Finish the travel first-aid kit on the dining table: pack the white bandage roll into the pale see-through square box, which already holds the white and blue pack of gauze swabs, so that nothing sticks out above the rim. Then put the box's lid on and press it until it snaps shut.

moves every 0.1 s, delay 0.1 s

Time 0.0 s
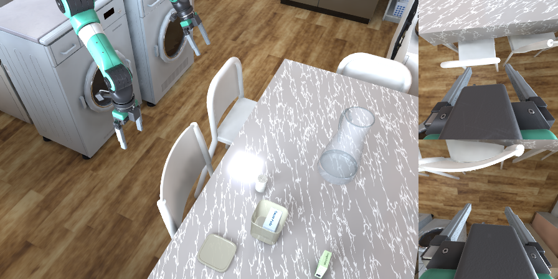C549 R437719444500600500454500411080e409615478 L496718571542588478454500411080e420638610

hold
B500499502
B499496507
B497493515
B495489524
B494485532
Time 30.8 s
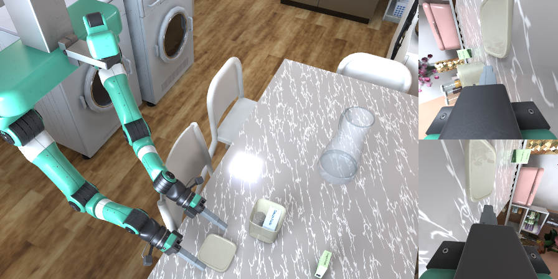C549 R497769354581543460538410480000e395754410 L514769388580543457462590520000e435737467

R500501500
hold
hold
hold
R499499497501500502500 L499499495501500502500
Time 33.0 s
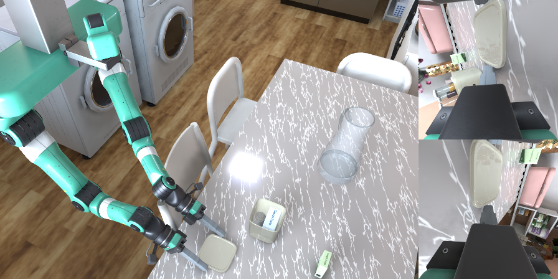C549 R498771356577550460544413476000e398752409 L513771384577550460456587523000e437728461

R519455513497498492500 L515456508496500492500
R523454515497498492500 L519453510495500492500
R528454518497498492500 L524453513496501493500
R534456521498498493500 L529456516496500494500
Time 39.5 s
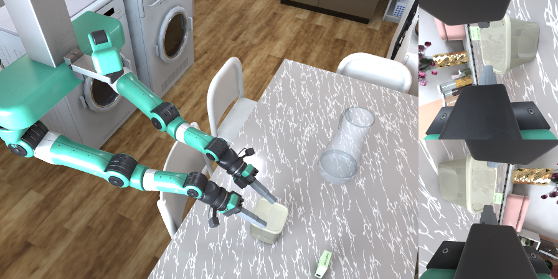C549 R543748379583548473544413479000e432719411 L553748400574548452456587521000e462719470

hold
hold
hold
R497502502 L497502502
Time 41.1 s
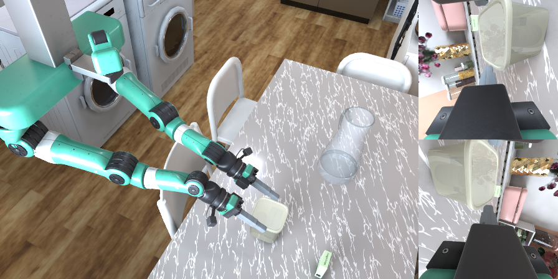C549 R543748375582544462539410481000e433718413 L556748404581544460461590519000e461718469

hold
hold
hold
R501503502 L499503498
R501505502 L499505498
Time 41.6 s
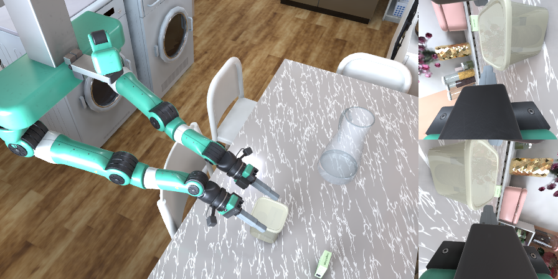C549 R543748375582544462539410481000e433718413 L556748404581544460461590519000e461718469

R499505499 L500505501
R497499494500500499500 L503499506
R494482482499501496500 L511481515498499496500
R492466472498502493500 L517466523496498493500
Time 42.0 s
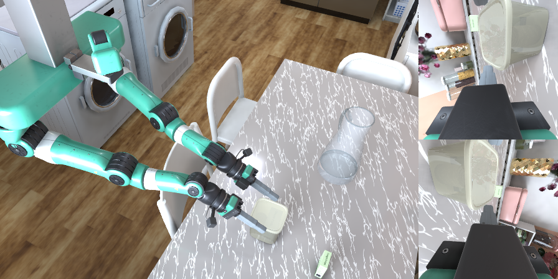C549 R543749375582543462539410481000e433720413 L556749404581543460461590519000e461719469

R493469476498501493500 L514468520
R496483487 L507483510
L502495503499500499500
hold
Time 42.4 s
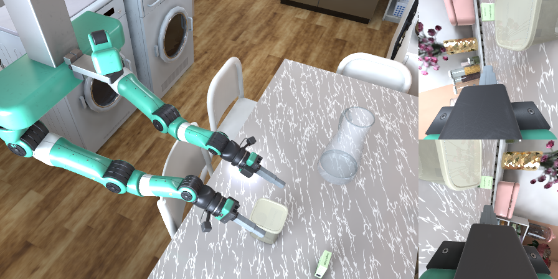C549 R540739367584537461532407483000e430725409 L561739410584537460466593515000e462725473

hold
R493480489498501496540 L504481513498500496540
R484461479496501492540 L506461526497499492540
R474447473494500489540 L504447538496500488540
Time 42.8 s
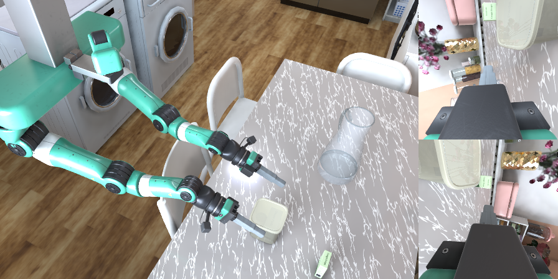C549 R540738366585535460531407483000e430725409 L561737411584535459467594514002e462726474

R470449477493499490540 L498449538496500488540
R478464485495500493540 L497465527497501491540
R489482494497500496540 L498483513499500496535
R498496499499500499538
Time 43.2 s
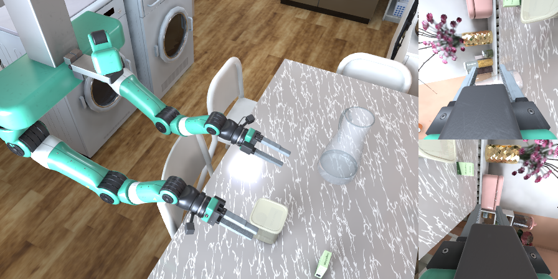C549 R530720358588522458520403490042e425733404 L562720424588522458480598509060e463734480

hold
hold
hold
hold
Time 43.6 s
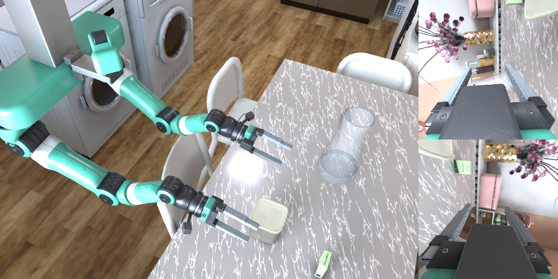C549 R530719358588521458519402491080e425733404 L562719425588521458481598509080e463734481

hold
hold
hold
hold
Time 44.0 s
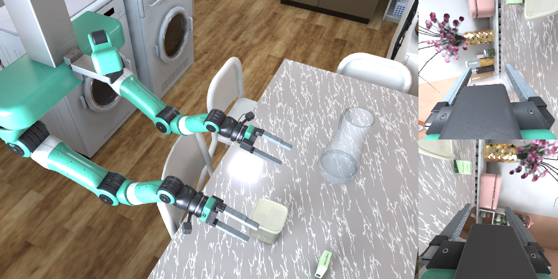C549 R530719358588521458519402491080e425733404 L562719425588521458481598509080e463734480

hold
hold
hold
hold
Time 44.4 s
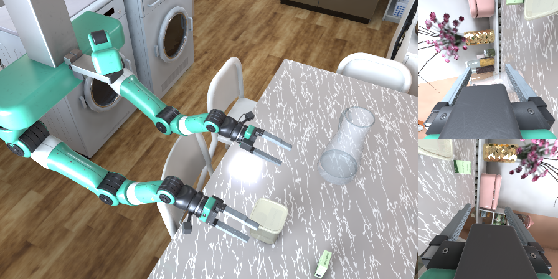C549 R530719358588521458519402491080e425733404 L562719425588521458481598509080e463735480

done
